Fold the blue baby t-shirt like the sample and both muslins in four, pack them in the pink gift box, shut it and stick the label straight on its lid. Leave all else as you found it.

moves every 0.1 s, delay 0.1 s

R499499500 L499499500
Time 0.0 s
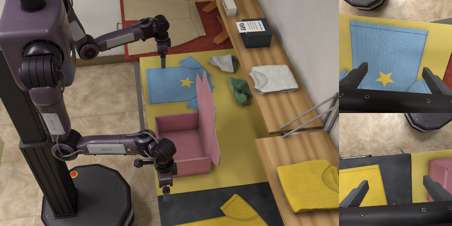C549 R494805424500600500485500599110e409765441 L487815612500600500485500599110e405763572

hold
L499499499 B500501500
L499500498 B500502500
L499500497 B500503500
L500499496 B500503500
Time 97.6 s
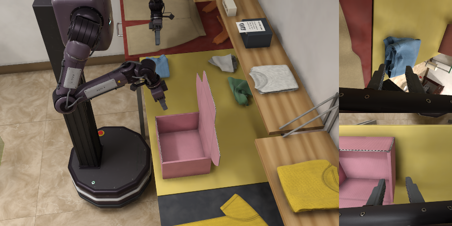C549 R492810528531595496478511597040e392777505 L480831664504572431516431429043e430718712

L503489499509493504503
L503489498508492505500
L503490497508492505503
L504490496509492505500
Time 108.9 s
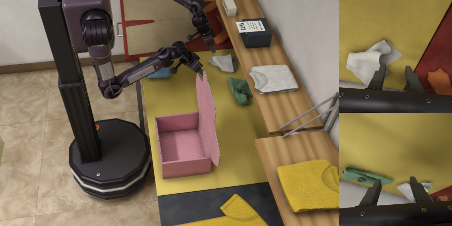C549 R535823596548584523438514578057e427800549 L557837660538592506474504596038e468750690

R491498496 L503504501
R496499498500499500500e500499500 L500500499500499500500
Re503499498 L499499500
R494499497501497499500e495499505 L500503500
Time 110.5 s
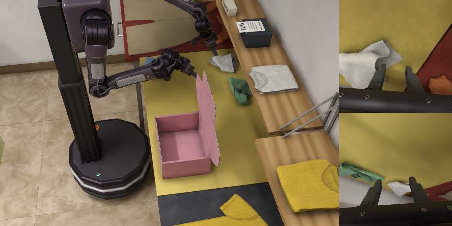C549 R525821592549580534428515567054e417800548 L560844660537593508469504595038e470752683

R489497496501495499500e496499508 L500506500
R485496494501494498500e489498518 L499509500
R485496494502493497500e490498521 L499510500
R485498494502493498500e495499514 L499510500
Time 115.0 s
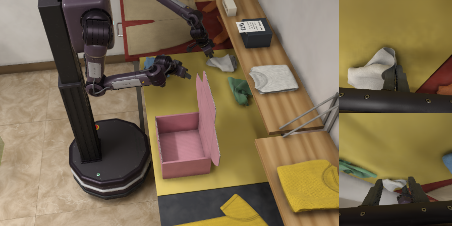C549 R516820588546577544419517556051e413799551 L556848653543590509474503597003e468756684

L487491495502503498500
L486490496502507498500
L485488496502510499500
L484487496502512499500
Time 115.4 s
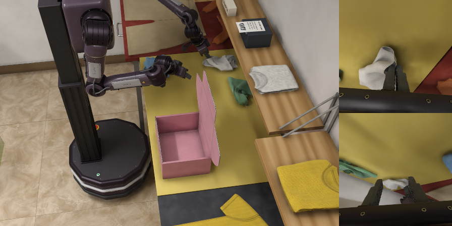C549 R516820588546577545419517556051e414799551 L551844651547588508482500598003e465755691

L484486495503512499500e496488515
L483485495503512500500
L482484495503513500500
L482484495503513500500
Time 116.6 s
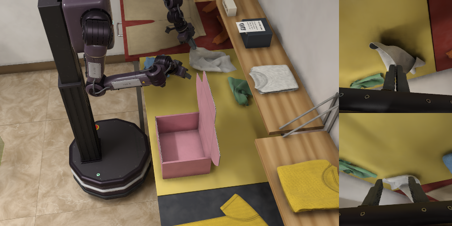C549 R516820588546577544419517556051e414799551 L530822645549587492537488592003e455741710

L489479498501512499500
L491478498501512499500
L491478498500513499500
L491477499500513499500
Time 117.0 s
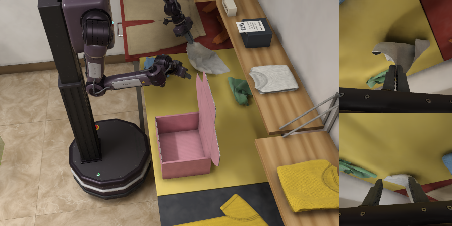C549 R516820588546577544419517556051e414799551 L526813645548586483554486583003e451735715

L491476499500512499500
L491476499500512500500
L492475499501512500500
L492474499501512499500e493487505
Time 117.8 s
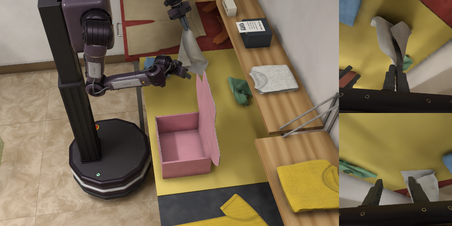C549 R516820588546577544419517556051e414799550 L520791645541585467581484557003e442725722

L494471499500513500500
L495471500501513499500
L496470501501512499500
L496469501500512499500
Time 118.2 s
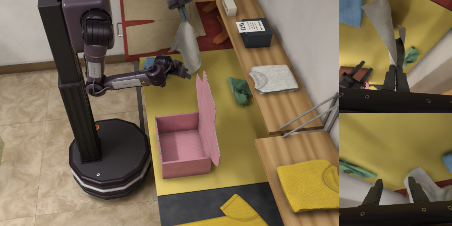C549 R516820588546577544419517556051e414799550 L517778645534585460590482540003e439721723

L496471501500512500500
L498482500500507500500
L499494499
hold
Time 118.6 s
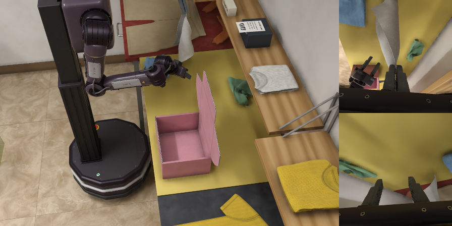C549 R516820588546577544419517556051e414799550 L517769646529585456594482528003e439717723

hold
hold
hold
hold
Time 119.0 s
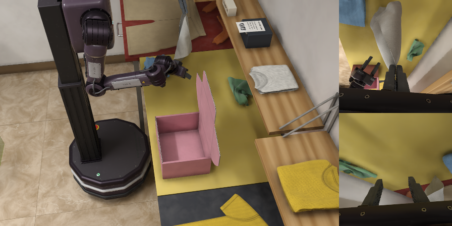C549 R516820588546577544419517556051e414799550 L517769646529585456594482528003e439717723

hold
hold
hold
hold
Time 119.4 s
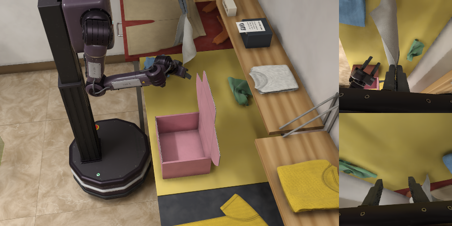C549 R516820588546577544419517556051e414799550 L517769646529585456594482528003e439717723

hold
hold
hold
hold
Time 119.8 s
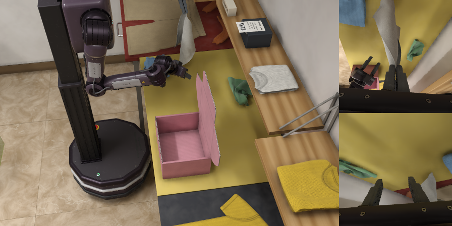C549 R516820588546577544419517556051e414799550 L517769646529585456594482528003e439717723

hold
hold
hold
hold
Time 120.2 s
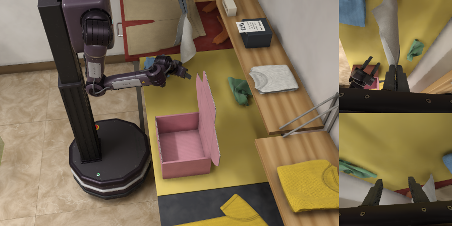C549 R516820588546577544419517556051e414799550 L517769646529585456594482528003e439717723

hold
hold
hold
hold
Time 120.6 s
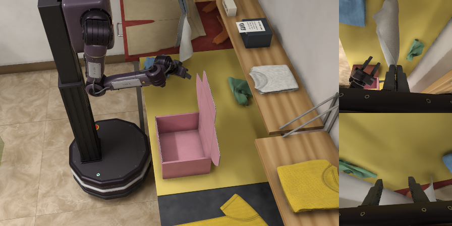C549 R516820588546577544419517556051e414799550 L517769646529585456594482528003e439717723

hold
hold
hold
hold
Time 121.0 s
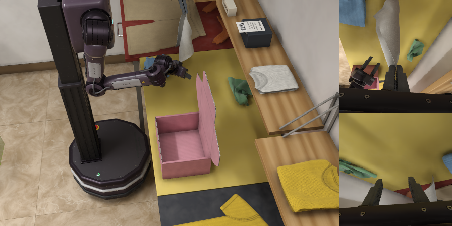C549 R516820588546577544419517556051e414799550 L517769646529585456594482528003e439717723

hold
hold
hold
hold
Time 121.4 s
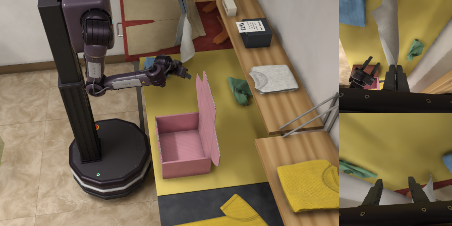C549 R516820588546577544419517556051e414799550 L517769646529585456594482528003e439717723

hold
hold
hold
hold
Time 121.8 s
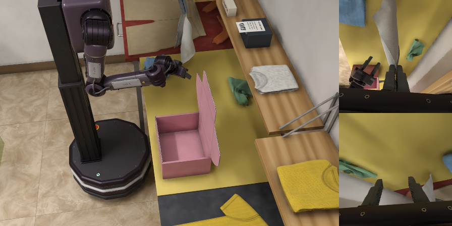C549 R516820588546577544419517556051e414799550 L517769646529585456594482528003e439717723

hold
hold
hold
hold
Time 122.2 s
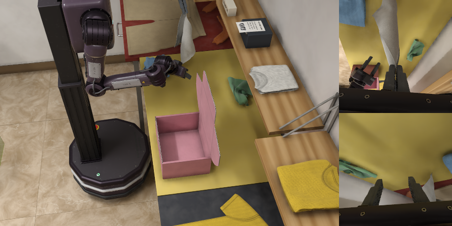C549 R516820588546577544419517556051e414799550 L517769646529585456594482528003e439717723

hold
hold
hold
hold
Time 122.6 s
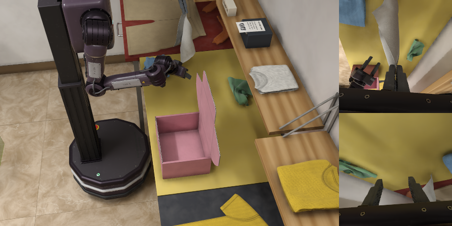C549 R516820588546577544419517556051e414799550 L517769646529585456594482528003e439717723

hold
hold
hold
hold
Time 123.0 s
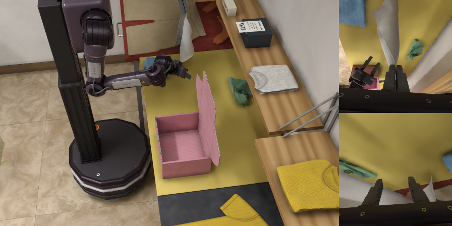C549 R516820588546577544419517556051e414799550 L517769646529585456594482528003e439717723

hold
hold
hold
hold
R496498509502500500497
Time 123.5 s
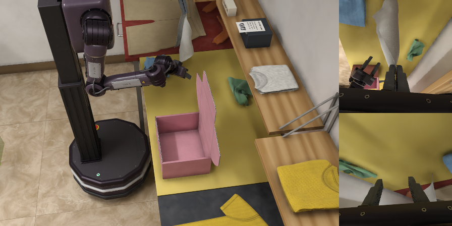C549 R516820588546577544419517556051e414799550 L517769646529585456594482528003e439717723

R493496519503500500500
R491495522503500500500
R491495522504500500500
R492496522504500500500
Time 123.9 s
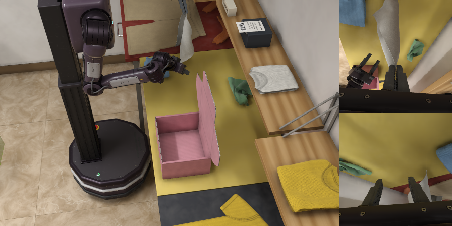C549 R513818596546575547419514557049e411798551 L517769646529585456594482528003e439717723

R492496522503500500497
R492497521503500500500
R492496522504499500500
R491496522504500500500
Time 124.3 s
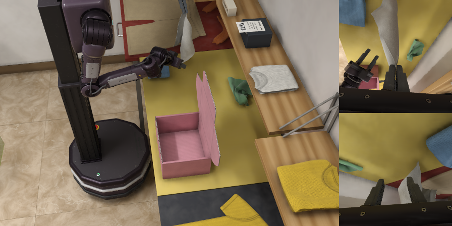C549 R510817606546573551419511557045e407798548 L517769646529585456594482528003e439717723

R491496522504500500497e497499496
R492496521504500500500
R492496522503500500500
R492496522503500500500
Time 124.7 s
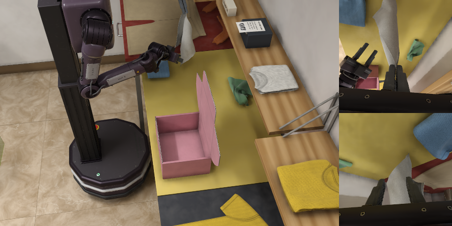C549 R507816616545570555419507558042e406797546 L517769646529585456594482528003e439717723

R492495521504500500497
R492495521504500500500
R492496522503500500500
R491496522503500500500
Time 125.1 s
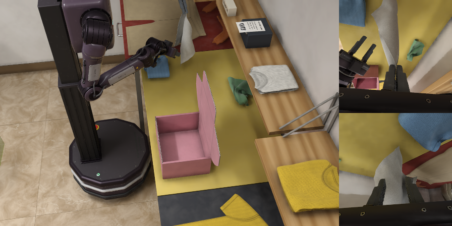C549 R504814626545568558419504558039e408798543 L517769646529585456594482528003e439717723

R491496522504500500497
R492496522504499500500
R493496520503499500500
R495497512502500500500
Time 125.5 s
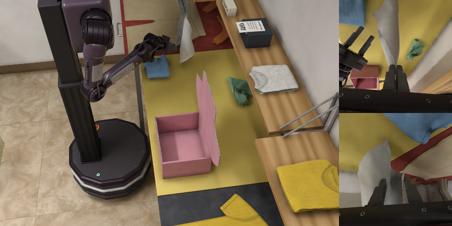C549 R501813636544565562418501557036e411798542 L517769646529585456594482528003e439717723

hold
hold
hold
R499499499
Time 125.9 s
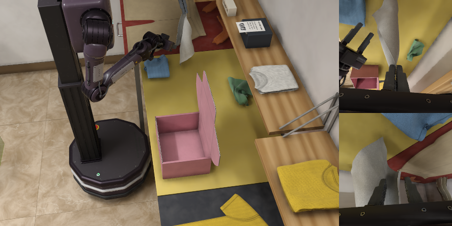C549 R500812638544564563418500558036e412799542 L517769646529585456594482528003e439717723

hold
hold
hold
hold
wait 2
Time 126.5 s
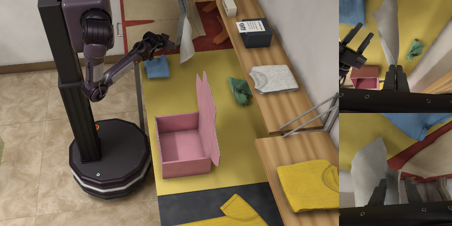C549 R500812638544564563418500558036e412799542 L517769646529585456594482528003e439717723

hold
hold
hold
hold
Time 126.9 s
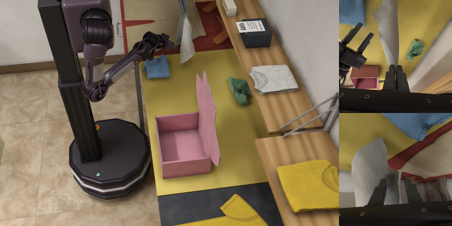C549 R500812638544564563418500558036e412799542 L517769646529585456594482528003e439717723

hold
hold
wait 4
R502505505
R506510511
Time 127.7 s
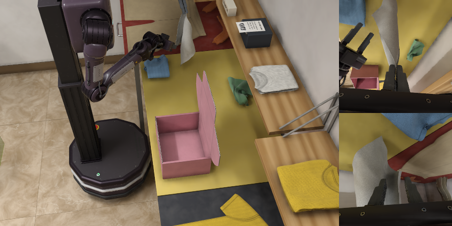C549 R500812638544564563418500558036e412799542 L517769646529585456594482528003e439717723

R507512513
R506511512
R505510510
R504509509
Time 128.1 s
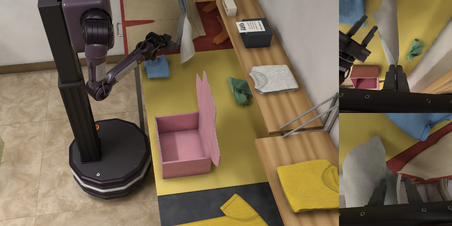C549 R503817644544564563418500558036e417799545 L517769646529585456594482528003e439717723

R504507507
R503506506
R502504504
R501502502
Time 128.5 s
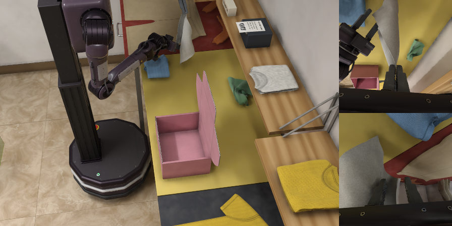C549 R505821647544564563418500558036e419800547 L517769646529585456594482528003e439717723

hold
R499500499
R499500499500500501491
hold
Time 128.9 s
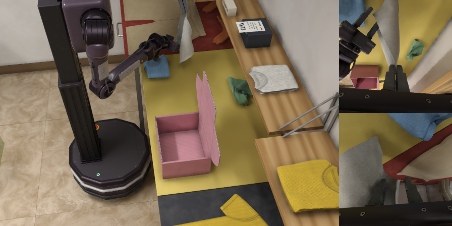C549 R505822648544564563418500558036e420800548 L517769646529585456594482528003e439717723

hold
hold
hold
hold
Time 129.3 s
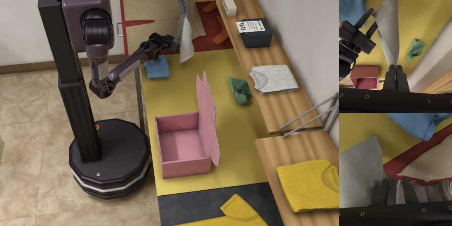C549 R505822648544565563418500558027e420800548 L517769646529585456594482528003e439717723

R499499499500500499491
hold
hold
hold
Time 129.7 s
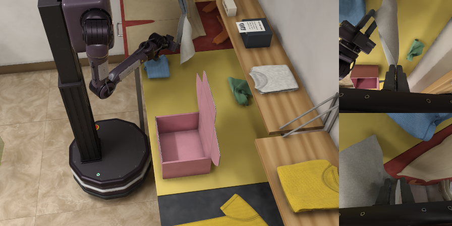C549 R505822648544564563418500558018e420800548 L517769646529585456594482528003e439717723

R500499499500500500492
hold
R499500499
hold
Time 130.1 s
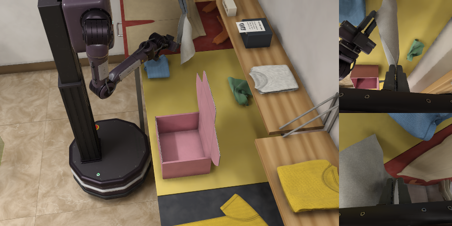C549 R506822648544564562418500558010e420800548 L517769646529585456594482528003e439717723

R499500499501500500490
R499499499
hold
hold
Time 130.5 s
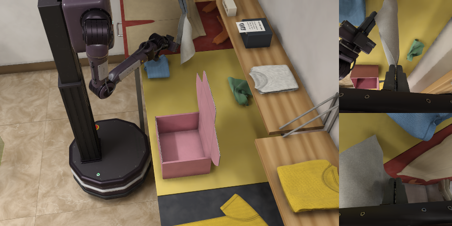C549 R505822648544564563418500558002e420800548 L517769646529585456594482528003e439717723

hold
hold
hold
hold
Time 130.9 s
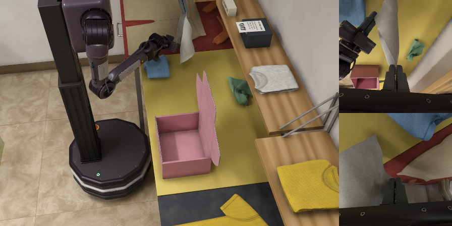C549 R505822648544564563418500558002e420800548 L517769646529585456594482528003e439717723

hold
hold
hold
R499499498
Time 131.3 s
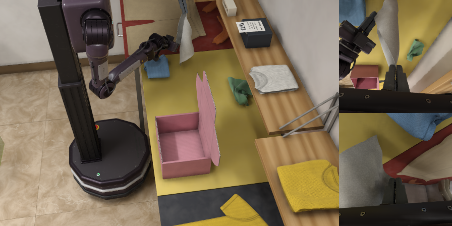C549 R505822648544564563418500558002e420800548 L517769646529585456594482528003e439717723

hold
R498499499
hold
R499499499
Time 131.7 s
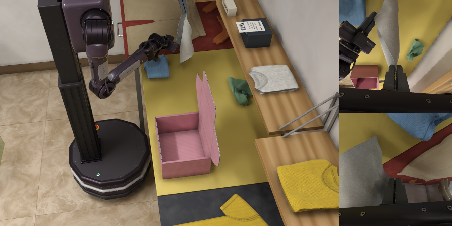C549 R505822648544564563418500558002e420800548 L517769646529585456594482528003e439717723

hold
hold
hold
hold
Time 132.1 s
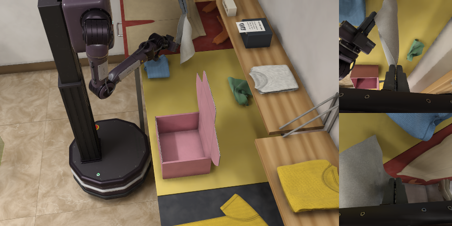C549 R505822648544564563418500558002e420800548 L517769646529585456594482528003e439717723

hold
hold
hold
hold
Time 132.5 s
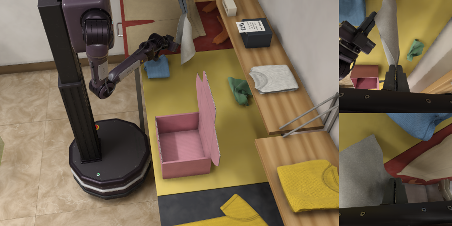C549 R505822648544564563418500558002e420800548 L517769646529585456594482528003e439717723

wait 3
R499498499 L499498499e501497499
R499494499e500494504 L499494499e501491499
R499487499e500487504 L499487498e501485499
R499479499e501482503 L499479498e501481499
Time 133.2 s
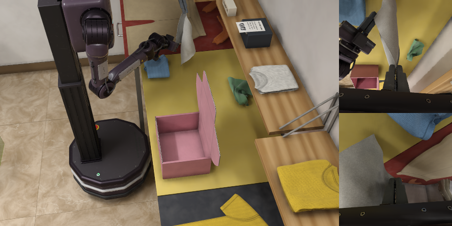C549 R505821648544564563418500558002e419799548 L517768646529585456594482528003e439716723

R499473498e502480503 L499473499e502478499
R499474498e502480503 L499474499e502479499
R500479499e502480503 L499478498e502480499
R500480499e502480502 L499480498e501480499
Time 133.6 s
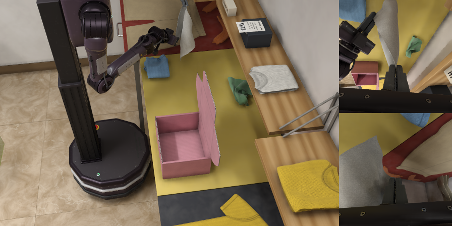C549 R505810648544564563418500558002e419790548 L517758646529585456594482528003e439706723

R499480499e502480502 L499481499e501481500
R499480499e501480502 L499480499e501481500
R499480499e501480502 L498480499e501480499
R499482499e501480502 L498481498e501481500
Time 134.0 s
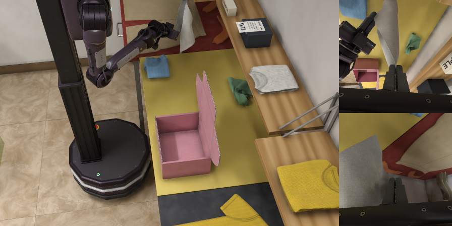C549 R505802648544564563418500558002e419782548 L517749646529585456594482528003e439698723

R499488499e501481501 L499487498e501484500
R499495498
hold
hold
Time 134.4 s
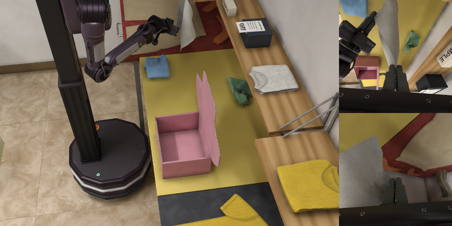C549 R505797648544564563418500558002e419774548 L517744646529585456594482528003e439691723

hold
hold
hold
hold
